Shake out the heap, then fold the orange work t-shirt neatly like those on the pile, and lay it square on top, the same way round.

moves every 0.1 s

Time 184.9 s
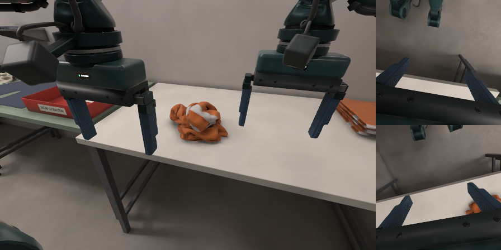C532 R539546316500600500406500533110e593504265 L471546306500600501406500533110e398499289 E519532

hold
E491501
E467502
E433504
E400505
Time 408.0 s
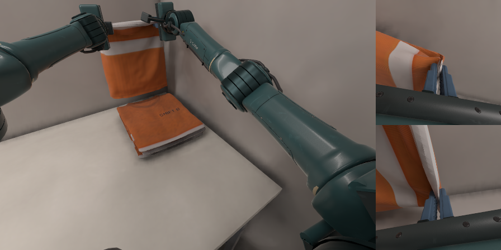C540 R466527441449509586495400508007e529543331 L425527414471509595498400509007e433529287 E477539

hold
hold
hold
R501499500
hold
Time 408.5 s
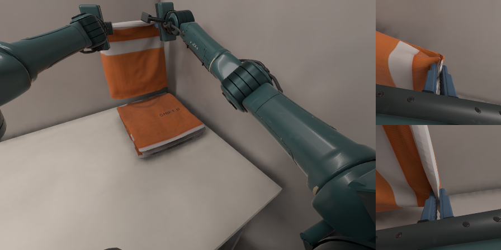C540 R467527441449509586495400508007e530543331 L425527414471509595497400508007e433529287 E477539

hold
hold
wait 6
Re496503500
hold
R500500500501500500500e494505499
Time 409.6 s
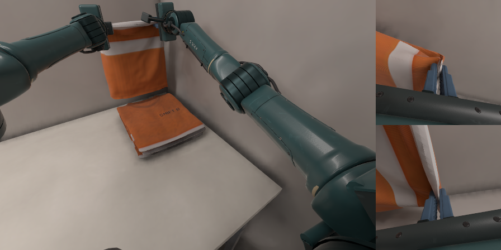C539 R467527441449509586495400508007e529544331 L425527414471509595497400508007e433529287 E477539

Re494504498 Le501500501
hold
L499497500
hold
hold
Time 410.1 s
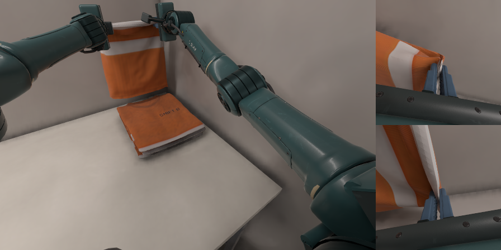C540 R467527441449509586495400507007e527546330 L425527414471509595497400508007e433529287 E477539

hold
hold
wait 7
R500500501 L500500500
R500502501 L499502501
R499505501 L498505501
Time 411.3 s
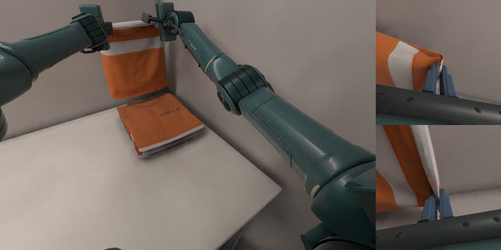C539 R467527441449509586495400507007e527545330 L425527414471509595498400508007e433529287 E477539

R499509502500499501500 L499508502
R499511501500498501500 L499510501
R500513499500497500500 L500512499500500500500
R501514498501497500500 L500513497499500500500
R503514496 L502514496498500500500
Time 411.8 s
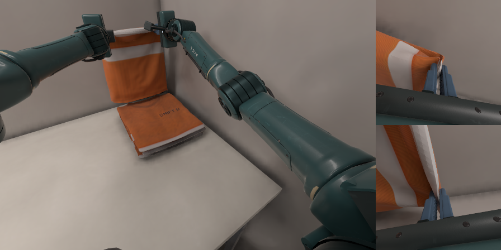C540 R466533441446509584495400507007e529549330 L425533414471510595497400509007e431531287 E477539

R504513494500499500500 L503513495498499499500
R505512492 L505511493497499499500
R505510492500499500500 L505511491497499499500
R506511490499499500500 L506511490497499499500
R507510489499499500500 L506511489497499499500e487499497
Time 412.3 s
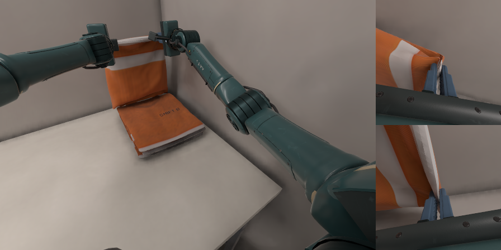C540 R469540437444510583495400508007e535560330 L427540410470515594495401515007e425529286 E477539

R507509490 L507508489497499499500e488501497
R507507490500499499500 L506507490497499499500e490502497
R505505491 L506505492e493500498
R504503494 L504503493499499500500e495498498
R502501497 L503501496e498499499
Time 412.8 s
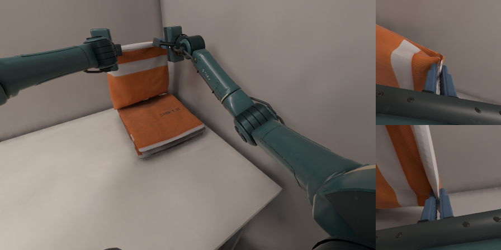C540 R472543432444511582494401509007e540568329 L430543406469520593494402519007e420529284 E477539

Le499502500
L500500500
hold
hold
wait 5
R501501498499500499500 L501502498499500500500
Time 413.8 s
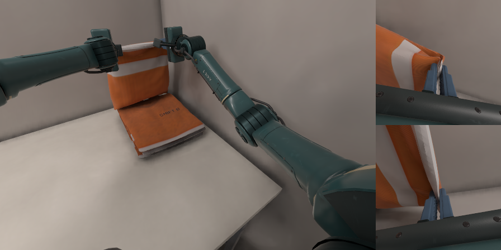C540 R472543432444511582494401509007e541568329 L430543405468520593494402519007e420529284 E477539

R502503497497501498500 L502504497498500499500
R504506495495502497500 L503505495497500499500
R505508493493502497500 L504507493495500499500
R506509492492503496500e500503499 L505509491494499498500
R506509491492503495500e499503499 L506509490494499498500
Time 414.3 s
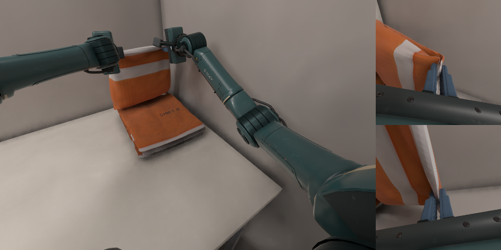C540 R474546429446521582489402518007e542569329 L432546403469527591492404525007e419529284 E477539

R506509490492503494500 L506510490494499498500
R507509490491503494500 L506510490494499498500
R506508491492503495500 L506509491494500498500
R505508492493503496500e505494503 L505508492495500498500
R504507494494502496500e505492504 L503507494496499498500
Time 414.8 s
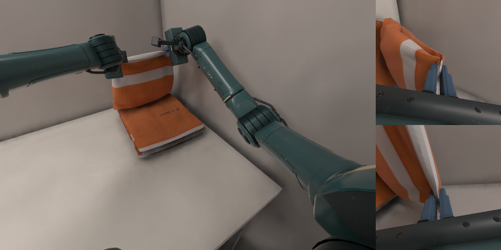C539 R477552424454539580481408534007e543568329 L435551397469538587488407536007e417528283 E477539

R503504496495501497500e504492503 L503505495497500499500
R502503498
hold
hold
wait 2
L500500500
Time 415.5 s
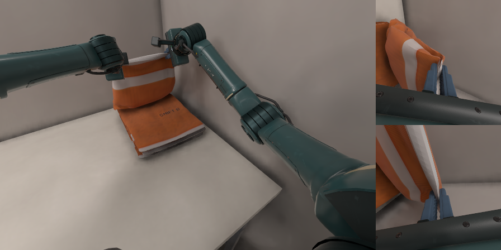C539 R478553423456544578479410538007e544567330 L436553396469540586487408538007e417528283 E477539

R499500502 L499500501499499500500 B499502499
R498500504 L499500503 B497504497
R497499505 L498500503500499499500 B496506496
R497499506500499500500 L498500504 B495508495
R497500508500498500500 L498500506500499500500 B494510493
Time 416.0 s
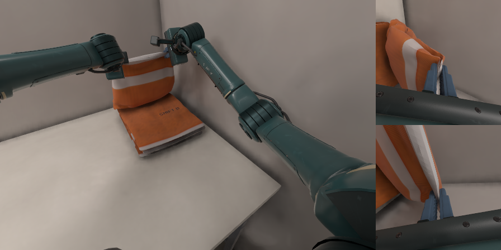C539 R477553425455543578479410538007e543565330 L435553398469541586486409538007e419528284 E477539

R497500509 L498500507500498500500 B493511492
R496499509500499500500 L498499507500498500500 B493512491
R495500510500498499500 L497499507500498500500 B492513491
R495501511500498499500 L496500508500498500500 B492513491
R495499511500498500500 L497499508500498500500 B492513491
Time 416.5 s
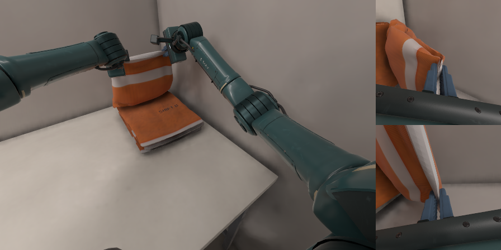C539 R475553430453544577477410537007e539560331 L434553402466541585484409537007e424531286 E477539

R496499511 L497500508500498500500 B492513491
R496500510500499500500 L497500507 B492512491
R495500509500498500500 L497499506500499500500 B493511492
R496500508 L498499506500498500500 B494510493
R497500507500499500500 L498500505 B495509494
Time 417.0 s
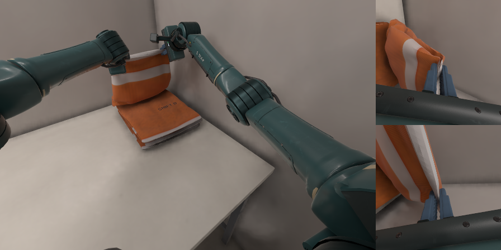C539 R472553435450544575476410537007e533552331 L433553405463541584483409537007e431533287 E477539

R498500505 L498500504500499500500 B496507496
R499500503 B497504497
L500500501 B498502498
R500500501
hold
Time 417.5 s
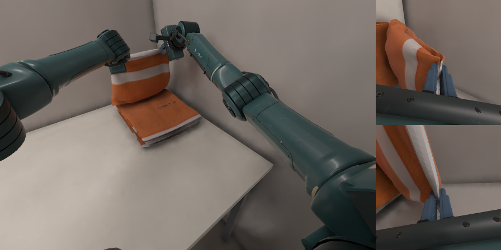C539 R471553437450544575476410536007e531549331 L432553407462540583483409537007e434534288 E477539

hold
hold
hold
L500500500501500500500
hold
hold
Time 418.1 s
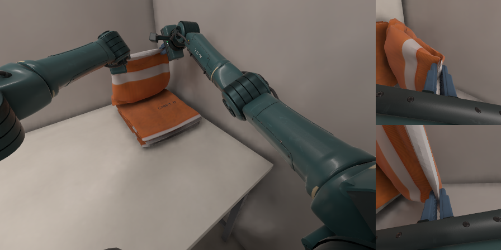C540 R471553437450544575476410536007e531549331 L432553407462540584483408536007e434534288 E477539

hold
L500500500499500500500
hold
R501500499 L501500498
R504501496 L504500495499499499500
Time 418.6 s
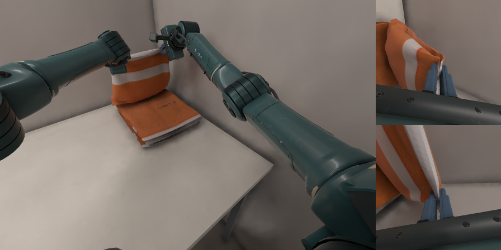C540 R472553437450544575476410536007e531550331 L432553406462540583483408537007e434534288 E477539

R507503493499500499500 L506501493498497499500
R510504490498500498500 L509504490497496499500
R512506487497500498500 L512507487496495499500
R514509484497500498500 L513509483496495498500
R514513482497500498500 L514512482496495497500
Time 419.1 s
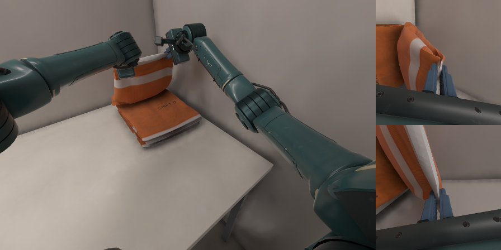C539 R477556431451547573474412539007e540559331 L438556401458545579478411540007e433532288 E477539

R514515482496500498500 L512515482496495497500
R513517483496500497500 L513517483495496498500
R513518484496500497500 L513518483495497498500
R512518485496500498500 L512519484496497497500
R512518485496500498500 L512519484496498497500
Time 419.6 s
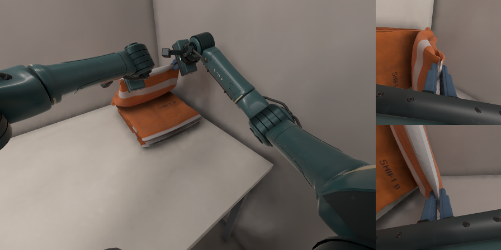C539 R484565421454555570470416546007e550568330 L445566391455553572471415544007e431533288 E477539

R512519485497500498500e513517494 L512520485496498498500e495513501
R512520485497500498500 L512520485496498498500e496522502
R511520486496500497500 L512520485497498498500e495525501
R511520486496500497500 L511519486497499498500e494523499
R510519486497500498500 L510518487497499498500e497521500
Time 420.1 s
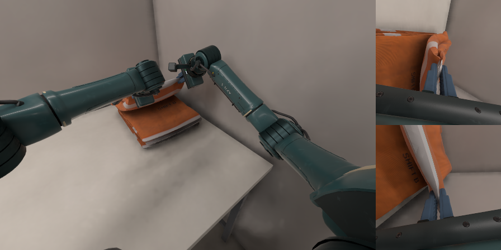C539 R490577413456560567467420550007e557576326 L451576383455559567467419549007e429543288 E477539

R509518489497500498500 L508517489497499498500e499520499
R507513492 L507513492498499498500e501516500
R505508493499500499500 L505509493e500510500
R503508495498500499500 L504508495499500499500
hold
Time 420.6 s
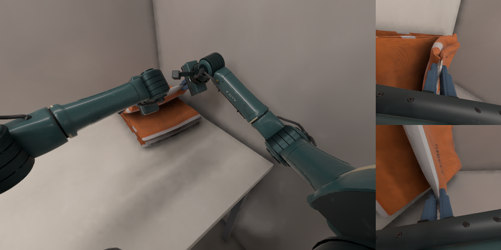C540 R493581410457563565465422553007e562580324 L454581379455561565465421550007e428549288 E477539

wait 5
L501500500
hold
R501500500
hold
hold
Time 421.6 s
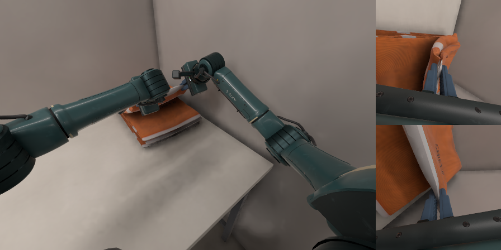C539 R493581410457563565465423553007e562580324 L454581380456561565465421551007e428549288 E477539

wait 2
R502502498 L502501498499500500500
R504504495 L503503495e499505499
R506506492499500499500 L506507492499500499500e499510499
R507509490 L507509490498500499500e499514498
R508512490498500499500 L508512489498500499500e500515498
